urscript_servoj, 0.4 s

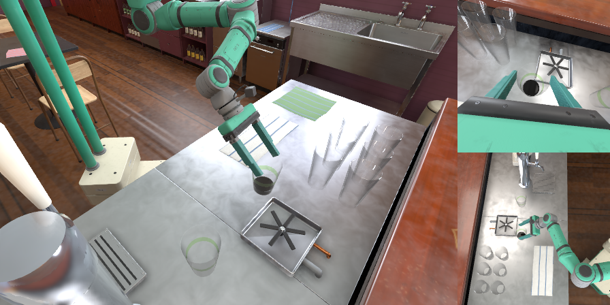R joints 24 99 103 93 129 70 90, 466 -692 141, 55 -45 -70, -64 -77 0, 90. Camera 312 -1194 641, 6 74 -67, 100 -7 2
servoj([0.4149, 1.7240, 1.7992, 1.6228, 2.2440, 1.2227, 1.5795])
rq_move(75)

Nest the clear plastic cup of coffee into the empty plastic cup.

servoj([0.4662, 1.7930, 1.7173, 1.5633, 2.1282, 1.2113, 1.7353])
rq_move(79)
